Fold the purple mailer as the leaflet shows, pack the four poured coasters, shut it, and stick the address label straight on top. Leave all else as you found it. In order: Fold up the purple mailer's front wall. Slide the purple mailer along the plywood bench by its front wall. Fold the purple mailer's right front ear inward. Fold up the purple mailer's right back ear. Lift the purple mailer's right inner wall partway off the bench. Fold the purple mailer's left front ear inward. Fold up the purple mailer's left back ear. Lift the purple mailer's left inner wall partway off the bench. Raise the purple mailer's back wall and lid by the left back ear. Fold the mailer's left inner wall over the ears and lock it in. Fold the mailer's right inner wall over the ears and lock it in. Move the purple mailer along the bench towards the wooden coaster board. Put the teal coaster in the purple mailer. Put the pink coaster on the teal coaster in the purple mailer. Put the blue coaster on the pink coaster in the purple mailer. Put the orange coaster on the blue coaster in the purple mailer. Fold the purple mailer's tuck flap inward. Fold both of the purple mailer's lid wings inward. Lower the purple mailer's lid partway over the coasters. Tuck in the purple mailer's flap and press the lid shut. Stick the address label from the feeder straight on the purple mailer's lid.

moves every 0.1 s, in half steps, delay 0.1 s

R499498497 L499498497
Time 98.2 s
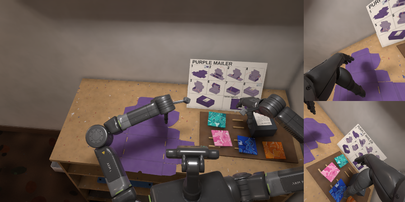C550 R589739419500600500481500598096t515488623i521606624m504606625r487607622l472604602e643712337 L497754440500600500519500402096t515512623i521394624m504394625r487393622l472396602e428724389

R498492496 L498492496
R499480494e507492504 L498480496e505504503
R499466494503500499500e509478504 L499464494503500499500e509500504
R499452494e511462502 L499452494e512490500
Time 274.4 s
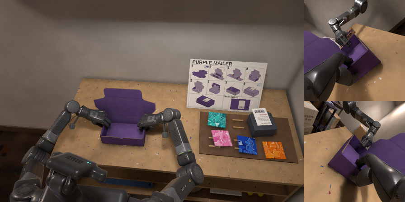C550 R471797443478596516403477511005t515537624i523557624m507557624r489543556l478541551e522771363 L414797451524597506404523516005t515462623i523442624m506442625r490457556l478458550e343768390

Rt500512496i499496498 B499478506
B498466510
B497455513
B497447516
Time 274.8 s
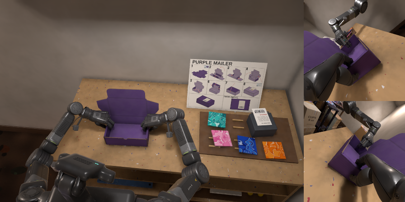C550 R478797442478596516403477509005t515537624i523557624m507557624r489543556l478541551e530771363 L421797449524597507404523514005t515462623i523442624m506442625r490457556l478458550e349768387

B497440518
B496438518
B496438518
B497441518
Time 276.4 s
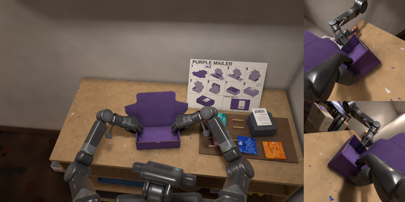C550 R517797439476596513403476498005t515537624i523557624m507557624r489543556l478541551e578771366 L460797439523597510403523503005t515462623i523442624m506442625r490457556l478458550e397768369

Ri500496499m499492496
hold
hold
R500500496 L501502498503500499500
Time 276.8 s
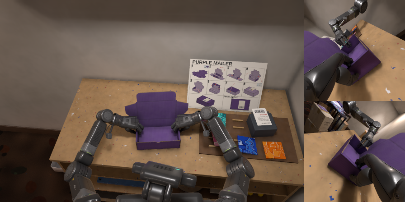C550 R517797439476596513403476498005t515537624i524557624m506557624r489543556l478541551e578771366 L460797439523597510403523503005t515462623i523442624m506442625r490457556l478458550e397768369

R502504494 L504506498
R503506492 L504508498504500498500
R503506492 L507506497504500498500
R502504494 L504504498
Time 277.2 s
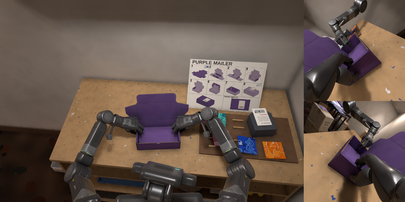C550 R517798438476596514403476498005t515537624i524557624m506557624r489543556l478541551e579772365 L460798439524596512403524504005t515463623i523442624m506442625r489457556l478458550e397770368

hold
Lt501486495i499504499m500505497
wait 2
R504502498t500506498i500498499m500496498 L498500499t501493498i500502499m500503499
R508502498t500499500i500499500m500499500 L494500498t501500500i501500500m499500500
R511498498i500501500m500501500 L492496497t500501500i500499500m500499500
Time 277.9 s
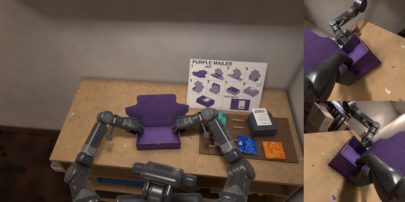C550 R517798438476596514403476498005t515537624i524558624m506557624r489543556l478541551e579772365 L460798439524596513403524504006t515463623i523442625m506442624r489457556l478458550e397770368

R511490498t500498500i500501500m500501500 L489490498500500500500t500502500i500499500m500499500
R514466497500500500500t500497500i500501499m500501499 L487466499t500503500i499499499m500499499
R517442499t500497500i500501499m500501499 L484440499t500503500i499499499m500499499
R520430499t500491501i499507500m500506499r500499502l500500502 L482428498t500509501i500493500m500493499r500502503l501502502
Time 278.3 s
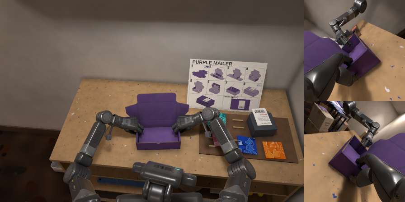C550 R519796437476596513403476498012t515535624i525562625m506562626r489543556l478541551e580771365 L459796439524596513403524505012t515465623i524437625m506437626r489457556l478458550e396769368

R520434499t500486501i500513500m499512499r501497504l500499503 L482434498t500515501i500487499m500488498r501503504l501502505
R520436499t500482501i499518499m499517498r500498506l501498506 L481436500t500519501i500482499m500483498r500502507l500501504
R517440499t500482500i498521498m499520498r500499504 L481440500t500518500i499479498m500480498r500501506l500501506
R511460498i499511499m500513499l500500503 L489460498t500512500i500489500m500486499r500500503
